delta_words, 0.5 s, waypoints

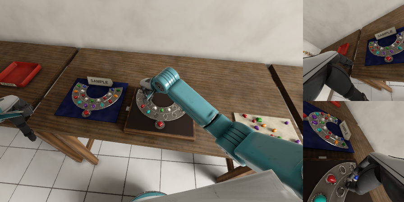R -20 541 431, -1 100 1, -53 -1 85, 4, tips 15 32 125, 16 58 126, 7 44 72. L -372 394 218, -1 100 1, 53 2 -85, 96, tips 15 12 123, 21 -106 124, 4 -106 125. Base. Head -12 53. Camera 594, 0 80 60, 100 0 0

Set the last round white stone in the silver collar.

R down 2 close 4t500503499i500498500m500500500
